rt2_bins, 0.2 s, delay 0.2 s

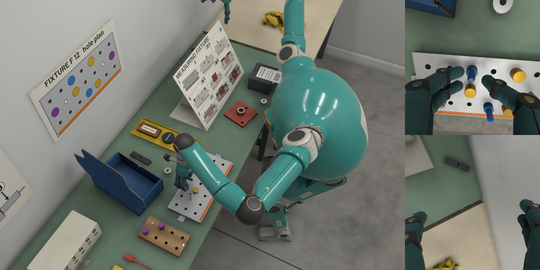R 424 -515 257, 32 -26 -91, 73 -55 41, 126, tips 0 -75 146, 12 74 147, -12 74 147. L 483 311 65, 1 2 -100, -36 -93 -2, 25, tips 0 22 145, 12 -20 147, -12 -21 147. Base. Camera 357 1015 1272, 5 -61 -79, -100 -8 -1

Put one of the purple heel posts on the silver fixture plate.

0 128 128 128 128 128 128 0 128 128 128 128 128 128 128 128 128 137 151 138 122 113 128 203 128 128 128 128 128 128 128 128 128 128 128 128
